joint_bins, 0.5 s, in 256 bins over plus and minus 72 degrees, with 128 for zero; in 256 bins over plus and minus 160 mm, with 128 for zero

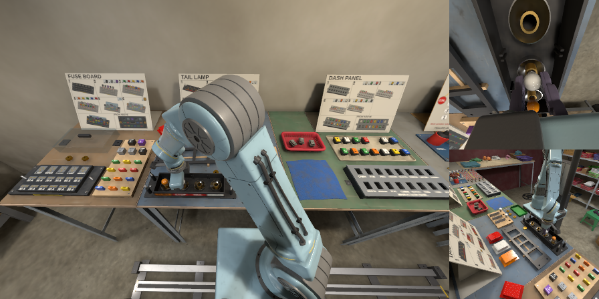R joints -55 30 -3 112 -9 45 121, 344 369 49, -1 -1 -100, -99 -14 1, 25. Torso joints 471. Base. Camera 18 186 615, 66 1 -76, 2 -100 0

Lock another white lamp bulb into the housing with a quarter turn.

128 127 128 127 127 131 127 140 128 128 128 128
